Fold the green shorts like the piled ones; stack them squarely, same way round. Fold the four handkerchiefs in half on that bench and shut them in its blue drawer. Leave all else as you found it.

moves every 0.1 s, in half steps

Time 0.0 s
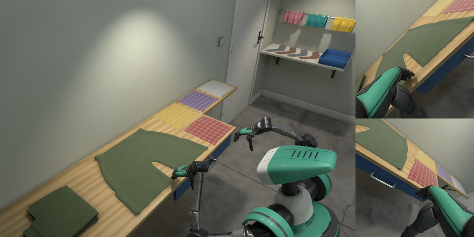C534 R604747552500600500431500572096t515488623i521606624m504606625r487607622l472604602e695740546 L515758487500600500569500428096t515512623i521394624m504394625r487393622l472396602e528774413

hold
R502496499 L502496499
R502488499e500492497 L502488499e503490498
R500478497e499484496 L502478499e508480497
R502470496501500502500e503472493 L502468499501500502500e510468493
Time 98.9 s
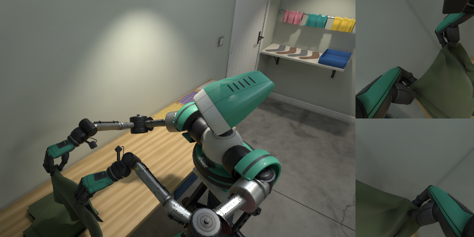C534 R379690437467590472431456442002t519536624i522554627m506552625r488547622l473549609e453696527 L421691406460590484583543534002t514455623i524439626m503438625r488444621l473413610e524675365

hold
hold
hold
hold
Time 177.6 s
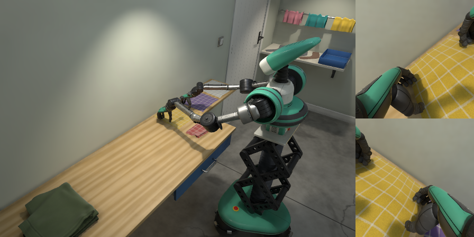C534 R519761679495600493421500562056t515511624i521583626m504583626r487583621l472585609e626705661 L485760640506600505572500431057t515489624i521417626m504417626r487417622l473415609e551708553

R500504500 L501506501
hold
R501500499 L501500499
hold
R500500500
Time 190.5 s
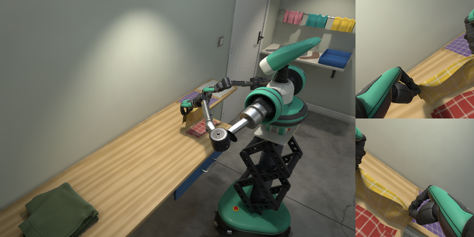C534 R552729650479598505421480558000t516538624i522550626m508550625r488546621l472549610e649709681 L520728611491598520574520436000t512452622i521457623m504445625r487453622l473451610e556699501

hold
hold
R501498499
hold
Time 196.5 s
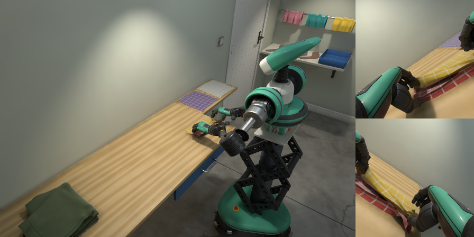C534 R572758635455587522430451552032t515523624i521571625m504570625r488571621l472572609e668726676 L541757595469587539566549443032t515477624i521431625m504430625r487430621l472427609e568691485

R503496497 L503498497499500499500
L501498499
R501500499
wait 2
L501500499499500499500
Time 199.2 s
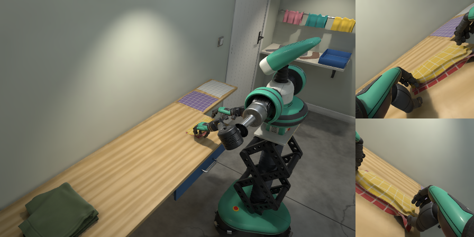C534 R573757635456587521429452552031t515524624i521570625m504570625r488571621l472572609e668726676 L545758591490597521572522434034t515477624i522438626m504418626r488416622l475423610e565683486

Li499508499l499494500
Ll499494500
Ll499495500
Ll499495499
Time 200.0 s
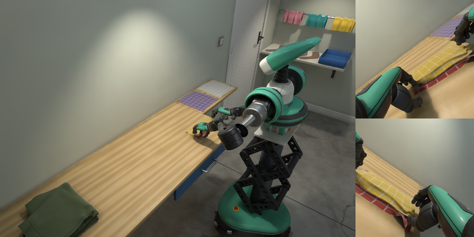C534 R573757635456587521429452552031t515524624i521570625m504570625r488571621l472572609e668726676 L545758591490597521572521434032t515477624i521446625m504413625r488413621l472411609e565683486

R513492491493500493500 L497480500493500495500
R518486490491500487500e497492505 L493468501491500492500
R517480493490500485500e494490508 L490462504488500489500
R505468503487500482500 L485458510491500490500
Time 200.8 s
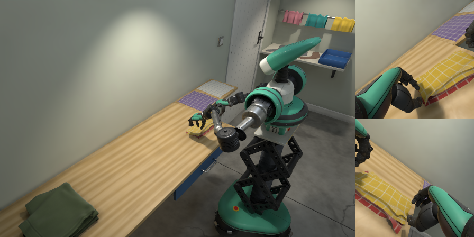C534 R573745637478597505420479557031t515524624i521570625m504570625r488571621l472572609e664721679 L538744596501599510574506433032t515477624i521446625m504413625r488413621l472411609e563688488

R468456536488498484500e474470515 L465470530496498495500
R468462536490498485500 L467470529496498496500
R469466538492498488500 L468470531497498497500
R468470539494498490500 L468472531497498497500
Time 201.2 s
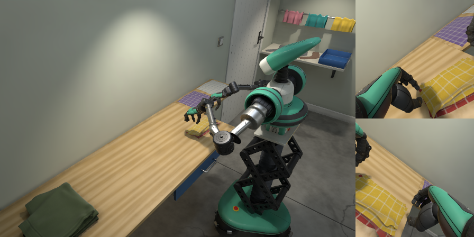C534 R567738645488599498418491556031t515524624i521570625m504570625r488571621l472572609e659716682 L531738602504600508575502434032t515477624i521446625m504413625r488413621l472411609e561700496

R466472538494500490500 L470474529497498497500
R468478536493500493500 L473476527
R471482534495500494500 L476480524499498499500
R476488527496500496500 L480486520
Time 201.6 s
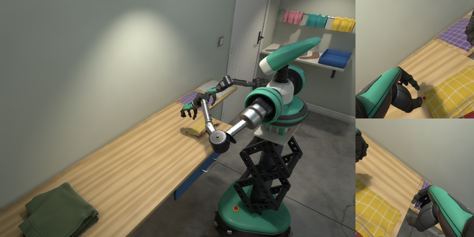C534 R560733652494600494417499556031t515524624i521570625m504570625r488571621l472572609e655712682 L526733608506600506576500435032t515477624i521446625m504413625r488413621l472411609e557705505

R483492517497500497500 L486490515499498499500
R492496509499500499500
L499496501
hold
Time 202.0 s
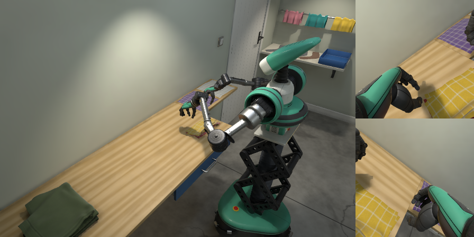C534 R559733654495600493417500556031t515524624i521570625m504570625r488571621l472572609e653711682 L525732609506600506576499435032t515477624i521446625m504413625r488413621l472411609e556707509

hold
B500495500
B502483501
B504468504
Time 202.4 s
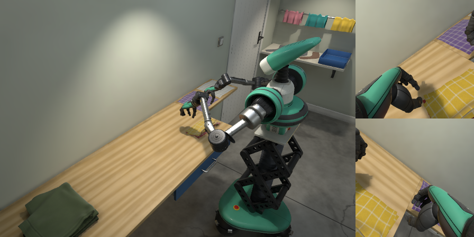C534 R559733655496600493417500556031t515524624i521570625m504570625r488571621l472572609e655711684 L525732610506600506576499435032t515477624i521446625m504413625r488413621l472411609e558706511

B505458505
B505455505
L504498505498500501500 B504462504
B503477503
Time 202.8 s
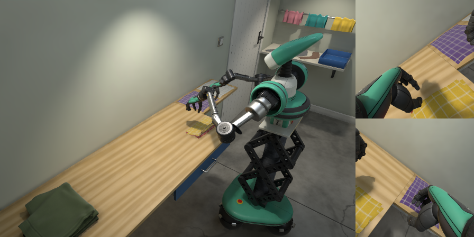C534 R569733671495600492417500555031t515524624i521570625m504570625r488571621l472572609e662711699 L536732625505600505577499436032t515477624i521446625m504413625r488413621l472411609e568706524

hold
hold
hold
hold
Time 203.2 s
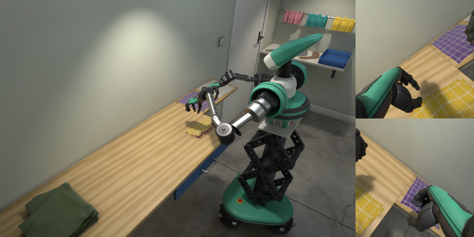C534 R568733670496600493416500555031t515524624i521570625m504570625r488571621l472572609e663711701 L535732624506600506577499437032t515477624i521446625m504413625r488413621l472411609e568706526

hold
hold
hold
hold
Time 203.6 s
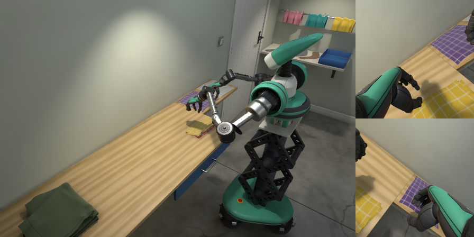C534 R569733671495600493417500555031t515524624i521570625m504570625r488571621l472572609e663711701 L536732625505600506577499437032t515477624i521446625m504413625r488413621l472411609e569706526

hold
hold
R502500514t500497500i500502500m500503500r500502500l500503500 L502498514t500502500i500488501m500514500r500513500l500510501
R502500527 L502500527i500483500l500514500
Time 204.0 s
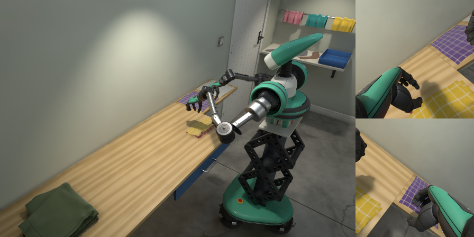C534 R569733672495600493417500555034t515522624i521571625m504571625r488572621l472574609e663711701 L536732627505600506577499437032t515477624i521440626m504420625r488420622l473417610e568707527

R502500546i500502500l500502500 L501502544i500484500r500511500
R501502560 L501502557
R500504571 L500502571
R501506578 L499504579m500501500
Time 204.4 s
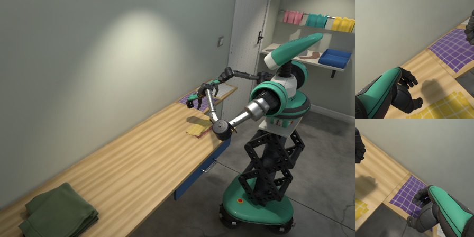C534 R569733683496600493416500555036t515521624i521572625m504573625r488573621l472575609e668710704 L536733637506600505577499437036t515478624i521428626m504427625r488426621l472425609e566711539

R499506579 L499508579
R498508578500502500500 L499508579
R498510575 L497510576501502502500
R497512574 L497512576
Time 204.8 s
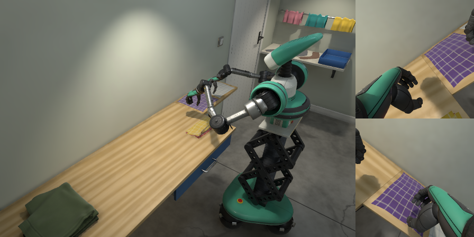C534 R569735701496600493417501556037t515521624i521572625m504573625r488573621l472575609e672708707 L535735656506600505577499436036t515478624i521428626m504428625r488426621l472425609e565714555

R496514572 L495514575
R494514570 L494514573
R493514569e504488507 L494516570
R491516566 L493518569
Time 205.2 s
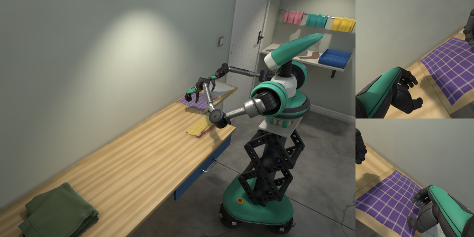C534 R567738716496600493417501556037t515521624i521572625m504573625r488573621l472575609e674707708 L534738671506600505577499436036t515478624i521428626m504428625r488426621l472425609e566714570

R491518563 L492518567
R491522560501502502500 L492522567
R490530559 L491532566501502502500
R487538556 L488538563
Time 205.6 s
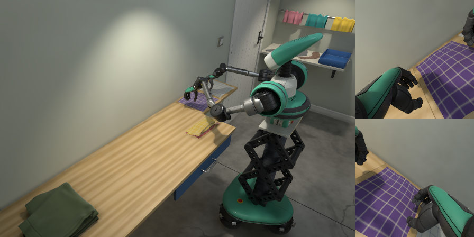C534 R565744728496600493417500556037t515521624i521572625m504573625r488573621l472575609e672706708 L532743685506600505576499435036t515478624i521428626m504428625r488427621l472425609e569711583

R488540550500502500500 L489542554
R488536542 L489540546
R492530531 L490532535
R496520520 L494522524
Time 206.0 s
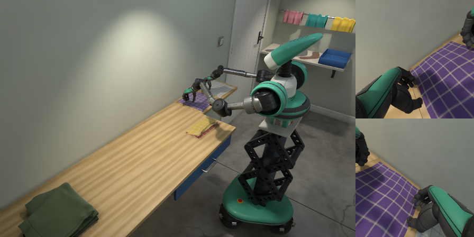C534 R563751736496600493418501557037t515521624i521572625m504573625r488573621l472575609e668707706 L530750694506600505576499435036t515478624i521428626m504428625r488427621l472425609e573709594

R498510510 L496510511503500500500
hold
L499500498
hold
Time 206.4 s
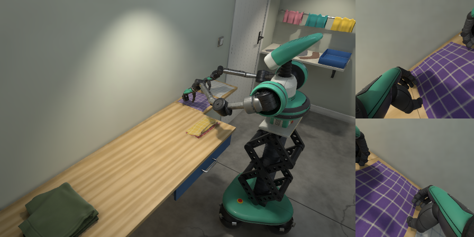C534 R563752737496600493418500557037t515521624i521572625m504573625r488573621l472575609e667707705 L530752695506600506576500435036t515478624i521428626m504428625r488427621l472425609e574708595

hold
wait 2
R499500498
hold
hold
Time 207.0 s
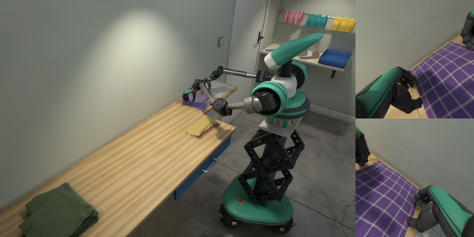C534 R562752737496600493418500557037t515521624i521572625m504573625r488573621l472575609e667707705 L530752695506600506576500435036t515478624i521428626m504428625r488427621l472425609e574709595

hold
R500502500 L500504500
R500506500 L500508500
R500514500 L501514502
R500520500 L501518502
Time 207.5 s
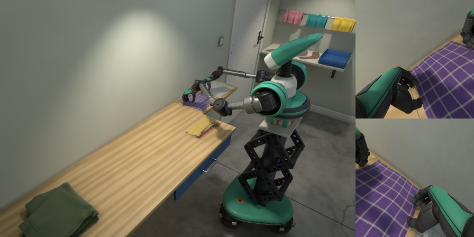C534 R562754737495600493418500557037t515521624i521572625m504573625r488573621l472575609e667707705 L530753695506600506576500435036t515478624i521428626m504428625r488427621l472425609e574709595

R498524501 L503522503
R498524501 L503526503
R499524498 L503524503
R500522500 L501522502500500503500
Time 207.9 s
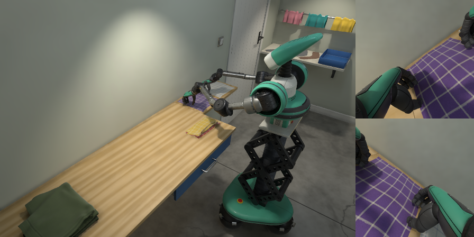C534 R562759737496600493418500557037t515521624i521572625m504573625r488573621l472575609e666709704 L530758696506600506576500435036t515478624i521428626m504428625r488427621l472425609e575710596

R500516500501500502500 L501516502
R498508501 L501510502
R500504500
L500502500
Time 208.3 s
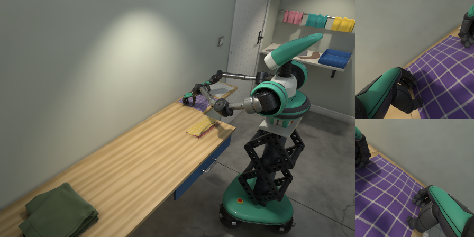C534 R562761737495600493418500557037t515521624i521572625m504573625r488573621l472575609e666710703 L530761696504600506576500435036t515478624i521428626m504428625r488427621l472425609e576710597

L500500500
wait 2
R500502500 L500502500
R500504500 L500504500
R500506500 L500506500
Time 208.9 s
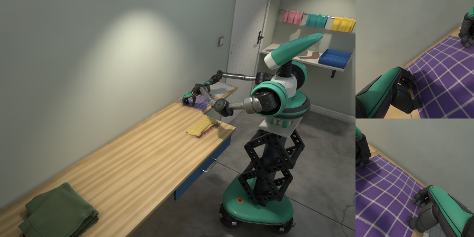C534 R562762737495600493418500557037t515521624i521572625m504573625r488573621l472575609e666710703 L530761696504600506576501435036t515479624i521428626m504428625r488427621l472425609e576710597

R500506500
R499508498 Lm501499501
Rm499500500
Rm499500501
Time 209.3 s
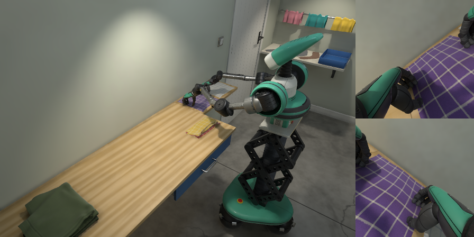C534 R561762737494600494418499557036t515521624i521572625m504572624r488573621l472575609e666710703 L530761696504600506576501435036t515479624i521428626m504428625r488427621l472425609e576710597

Lt501501500m500498501
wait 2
Rt500504500i500495500m500496501r500495500l500495500 Lt500495500i500506500m500504501r500505500l500505500
hold
R502508499t500504500i500495500m501496500r500495500l500495500 L501508502i500506500m500505500r500505500l500505500
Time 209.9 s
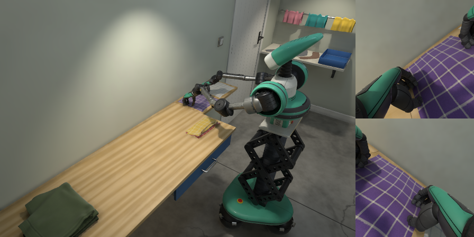C534 R561762737494600494418499557030t515523624i521569625m504569625r488569621l472571609e666710703 L530761696504600506576501435029t515476624i521432626m504431625r488430621l472428609e576710597

Rt500504500i500495500m500495500r500495500l500495500 Lt500496500i500506500m500505500r500505500l500505500
Ri500495500r500495500l500495500 L502506499t500496500i500506500m500504500r500505500l500505500
Rt500503500i500495500m500496501r500495500l500495500 Li500506500m500504501r500505500l500505500
Rt500504500i500495500m500496501r500495500l500495500 Lt500495500i500506500m500504501r500505500l500505500
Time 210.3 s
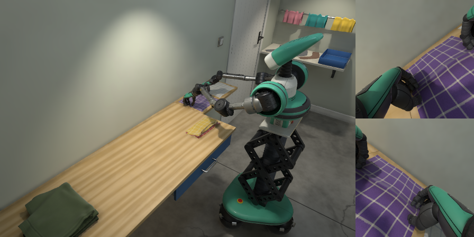C534 R561762737495600494418499557020t515527624i521562625m504563625r488562622l472565609e666710703 L530761696504600506576501435018t515472624i521440626m505437625r488437621l472435609e577710597

Rt500504500i500495500m500496501r500495500l500495500 Lt500495500i500506500m499504500r500505500l500505500
Rt500504500i500495500m500496501r500495500l501495500 L500508500t500495500i500506500m499505500r500505500l500505500
Rt500504500i500494500m500496501r500495500l501495500 Lt500495500i500506500m500504501r500505500l500505500
Rt500504500i500494500m500496501r500495500l500495500 Lt500495500i500507500m500504501r500505500l500505500
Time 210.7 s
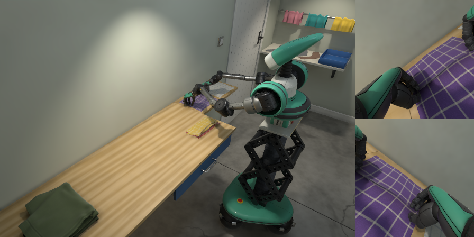C534 R561762737494600494418499557009t515532624i521556626m504557625r488556622l473558609e666710703 L530761696504600506576501435006t515466625i521447626m504444625r488443622l472441609e577710597

Rt500504500i500494499m500496500r500495500l500495500 Lt500494500i500507499m500504501r500505500l500505500
Rt500505500i500494499m500496500r500495500l500495500 Lt500494500i500506498m500505500r500505500l501505500
Rt500505500i500495499m500496501r500495500l500495500 Lt500493500m500505500r500505500l501506500
Rt500505500r500495500l500495500 L499508498t500491499m500505500r500505500l500506500
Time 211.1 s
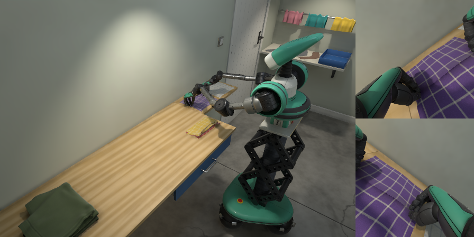C534 R562762737495600494418499557000t515535625i521550625m504551625r488550622l472552609e666710703 L531761697504600506576501435000t515463626i521453625m504448626r488449622l472448609e577710597

Rt500506500i500496499m500496501l500496500 Lt500490499m500506500r500505500l500504500
Rt500507499m500496500 Lt500491499r500503500
Rt500507498i500498499m500499500 L499508498t501491497m500502499
Rt501513496i499494498m500498499 Lt501484495i499507497m501505497
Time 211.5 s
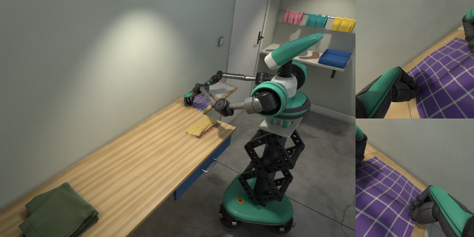C534 R561762737495600494418499557000t515536625i522550625m504548625r488547622l472549609e665710703 L531761697504600506576501435000t515461626i521451625m504450627r488453622l472451609e576710597

Rt501518494i499491497m500496498 Lt502479492i499510496m501507496
Rt501519493i499490496 Lt502479493
hold
hold
L499508498
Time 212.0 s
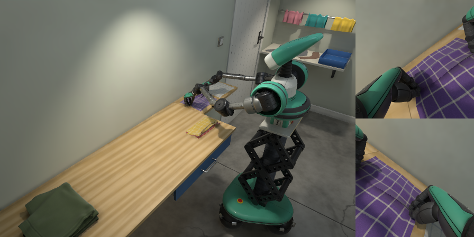C534 R561762737495600494418499557000t516538625i523550625m504548625r488547622l472549609e665710703 L531761697504600506576501435000t515458626i523452625m504450626r488453622l472451609e577710597

R500508500
hold
L500508500
hold
R500508500
hold
R499508498
Rt501517494 L498508501
hold
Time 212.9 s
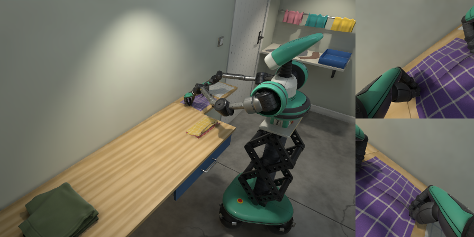C534 R561762737495600494418499557000t515538625i523550625m504548625r488547622l472549609e665710703 L531761697504600506576501435000t515458626i523452625m504450626r488453622l472451609e577710598

L500508500
Lm501507497
hold
R502506499
hold
R500506500
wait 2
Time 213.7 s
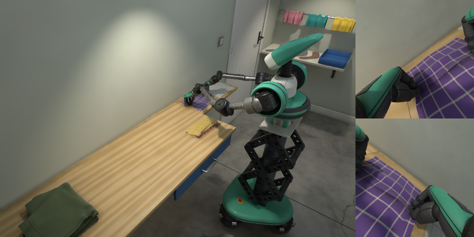C534 R561762737495600494418499557000t515538625i523550625m504548625r488547622l472549609e665710703 L531761697504600506576501435000t515458626i523452625m504450626r488453622l472451609e577710598

R500504500 L500506500
R500502500 L500502500
R500496500 L500498500
R500490500 L499494498
R500484500 L499488498500498497500
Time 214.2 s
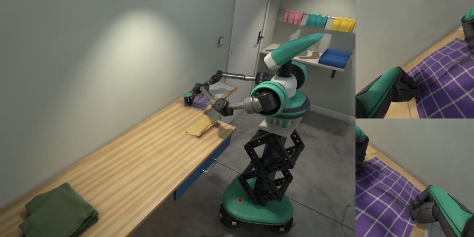C534 R561761737495600494418500557000t515539625i523550625m503548625r488547622l472549609e666710703 L531760697504600506576500435000t515458625i523452625m504450626r488453622l472451609e576710597

R501482502 L500482500
R501480502 L501480502
R500480500500500497500 L500484500
R499482498 L500486500
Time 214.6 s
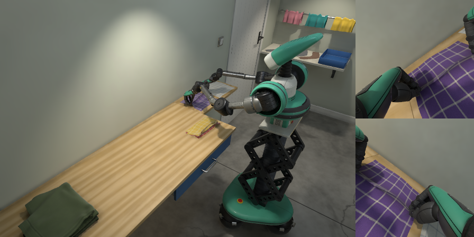C534 R561757737496600494418500557000t515539625i523550625m503548625r488547622l472549609e666709704 L531757697506600506576500435000t515458625i523452625m504450626r488453622l472451609e576709598

R499486498 L500486500
R500490500 L500488500
R501492502 L500492500
hold
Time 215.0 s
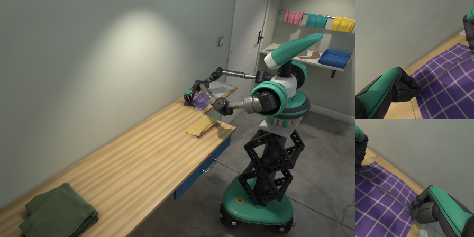C534 R561755737496600494418501557000t515539625i523550625m503548625r488547622l472549609e665708704 L531755697506600506576500435000t515458625i523452625m504450626r488453622l472451609e575709597

hold
hold
R500490500 L502490499
R500478500 L502480499
R500464500 L500466500
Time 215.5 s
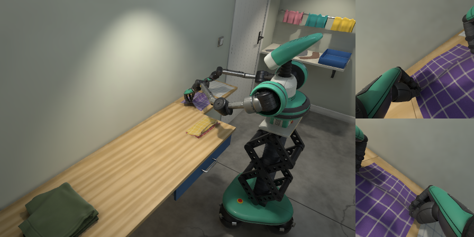C534 R561753737496600494418501557000t515539625i523550625m503548625r488547622l472549609e665707704 L531753697506600506576500435000t515458625i523452625m504450626r488453622l472451609e575708597

R499456498 L500456500
R502450499498498501500 L499448498
R502446499 L499446498
R500446500 L500446500
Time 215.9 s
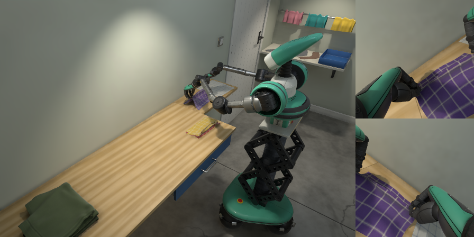C534 R561743737496600493417500556000t515539625i523550625m503548625r488547622l472549609e666704706 L531743697505600506576500435000t515458625i523452625m504450626r488453622l472451609e573706597

R500450500 L500448500
R500454500 L502454499
R500458497 L500458497
R499464496501500502500 L499464496
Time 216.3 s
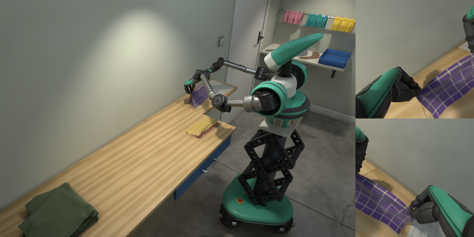C534 R561734737496600493417500556000t515539625i523550625m503548625r488547622l472549609e665701707 L531733697505600506576500435000t515458625i523452625m504450626r488453622l472451609e572703598

R497466490 L497468490501500502500
R493468477501500502500 L495468478
R490470464503500503500e500492503 L490470464503500503500
R485474452 L485472452503500503500e475508453
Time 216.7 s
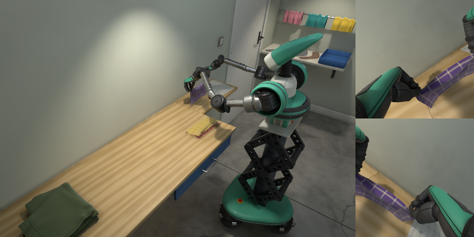C534 R560727733494600494417498556000t515539625i523550625m503548625r488547622l472549609e665699708 L529727693504600507576502435000t515458625i523452625m504450626r488453622l472451609e569703594

R483478446503500503500 L485478445503500503500
R482482445 L483484443
R483490446503498503500 L483488446501498502500
R483494449 L484494450501498502500
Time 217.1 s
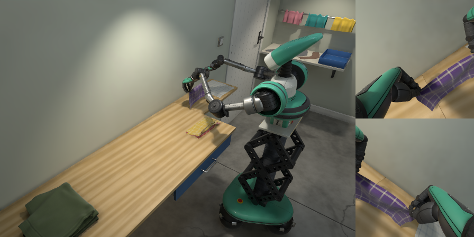C534 R556723722492600496417495556000t515539625i523550625m503548625r488547622l472549609e663700707 L526723681502600509577504436000t515457625i523452625m504450626r488453622l472451609e565705583

R483498452501500502500 L483498452501500502500
R483498452 L483500452
R481500450501500502500 L481500450501500502500
R481500450 L481500450
